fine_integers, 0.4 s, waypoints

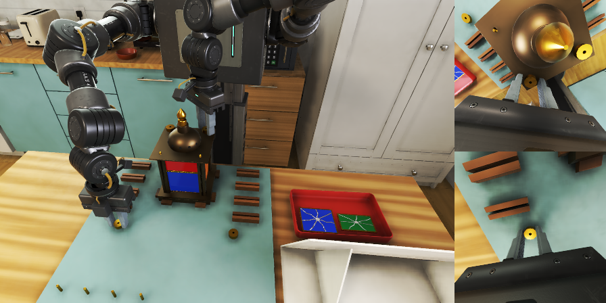R 640 -131 30, 0 0 -100, -10 100 0, 23. L 403 51 193, 0 0 -100, -65 -76 0, 32. Base. Camera 1005 224 610, -77 -14 -63, -19 98 1
64048,-13094,2974,1551,-31370,16,2342,40260,5140,19330,-29472,10821,59,3223,0,0,0

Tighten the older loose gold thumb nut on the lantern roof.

64043,-13095,2989,1545,-31379,7,0,40196,5191,19320,-29462,10849,60,1523,0,2,4
